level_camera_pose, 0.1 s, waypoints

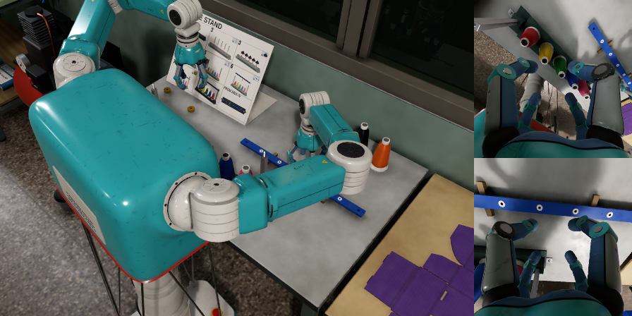R 199 998 942, -1 100 -1, 16 -1 -99, 57, tips 0 -36 123, 36 0 123, 0 35 123, -36 0 123. L -137 795 1072, 1 100 0, 67 0 74, 57, tips 0 36 123, 36 0 123, 0 -35 123, -35 0 123. Base. Camera 1116, -1 72 69, 100 1 0
R550750486499600499516499401057t500500500i500500500m500500500r500500500 L466699518501600500567500574057t500500500i500500500m500500500r500500500 B500500500

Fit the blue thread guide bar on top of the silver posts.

R547755492500600499507499400057i501500500m500501500r499500500 L457700528500600499566501575057m500499500r499500500 B500500499
